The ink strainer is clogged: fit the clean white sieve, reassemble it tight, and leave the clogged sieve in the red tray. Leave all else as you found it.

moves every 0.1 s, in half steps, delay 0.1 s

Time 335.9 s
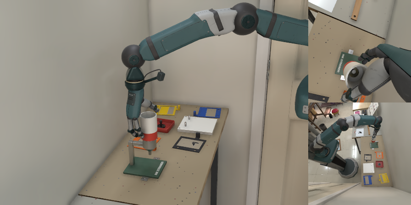C523 R490638538536580548452560436090t515494624i523599625m507599626e568555541

R514498500500384500500
R514500502500386500500
R513500504500386500500
R511500506500390500500t500503501i500498501m500499500
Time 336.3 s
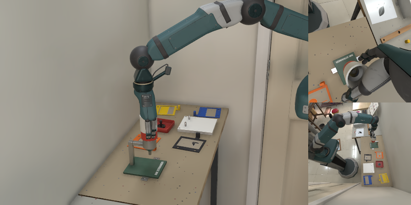C523 R491638538486580559517560422090t515494624i523599625m507599626e572546539

R509502507500396498500t500508501i500496501m500497500
R505502507500414498500t500503501i500499500m500499500
R503502506500440500500t500506501i500498500m500498500
R503502504500466500500t500508501i500497500m500497500
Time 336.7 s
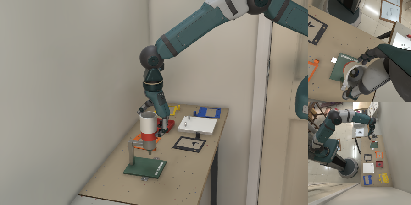C523 R492638539453580537563560450083t515499625i523596626m507597626e575539540

R502500502500486500500t500511501i500495501m500495500
Rt499510501
Rt499511500i500496500m500496500
hold
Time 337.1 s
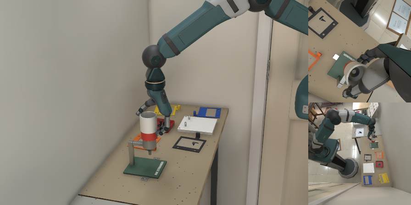C523 R492638539445580526572561465076t516502626i523593627m507593626e576538541

Rt499511500i500497500
R502502498500508500500
R501502496500522500500
R499502494500546500500
R496502490500576500500
